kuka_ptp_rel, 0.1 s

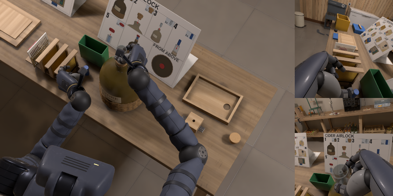R joints 68 6 -55 88 31 -71 94, 641 122 309, 18 70 -69, 97 -24 1, 19, tips 17 23 124, 15 70 125, 6 44 63, -10 42 56, -22 42 51. L joints 18 11 -16 115 -36 -95 113, 578 299 171, 79 5 -61, 6 -100 0, 26, tips 15 -18 124, 15 -75 125, 6 -43 74, -10 -40 66, -21 -39 60. Torso joints 661. Camera -157 -252 1709, 42 14 -89, 37 -93 3

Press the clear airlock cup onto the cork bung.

R: PTP_REL {A1 -0.33, A2 0.12, A3 -0.10, A4 0.16, A5 -0.22, A6 0.19, A7 0.08}
R: GRIP(3.9)
L: GRIP(26.4)
